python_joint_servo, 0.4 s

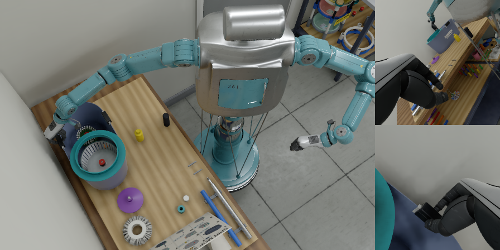R joints -21 62 39 55 53 -49 15, 237 -822 213, 2 0 -100, 51 -86 1, 9, tips 17 29 124, 16 60 126, 6 45 63. L joints 12 72 -40 110 125 -49 -88, 300 241 208, 1 -34 -94, -7 94 -34, 2, tips 15 -34 124, 16 -59 125, 6 -44 74. Torso joints 466. Base. Camera 979 -224 1775, -46 -1 -89, 2 100 -2
right.servo_j([-0.361, 1.078, 0.683, 0.962, 0.928, -0.852, 0.254])
right.gripper.move(0.009)
right.move_thumb(0.017, 0.029, 0.124)
right.move_index(0.016, 0.060, 0.126)
right.move_middle(0.006, 0.045, 0.063)
left.servo_j([0.216, 1.264, -0.700, 1.915, 2.179, -0.863, -1.530])
left.gripper.move(0.002)
left.move_thumb(0.015, -0.034, 0.124)
left.move_index(0.016, -0.059, 0.125)
left.move_middle(0.006, -0.044, 0.074)
torso.move(0.466)
base.move(0.000, 0.000, 0.000)

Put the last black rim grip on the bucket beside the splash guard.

right.servo_j([-0.360, 1.082, 0.670, 0.947, 0.940, -0.838, 0.248])
right.gripper.move(0.000)
right.move_thumb(0.018, 0.046, 0.119)
right.move_index(0.018, 0.044, 0.120)
left.servo_j([0.217, 1.263, -0.701, 1.916, 2.178, -0.863, -1.528])
left.move_thumb(0.015, -0.035, 0.124)
left.move_index(0.015, -0.059, 0.125)
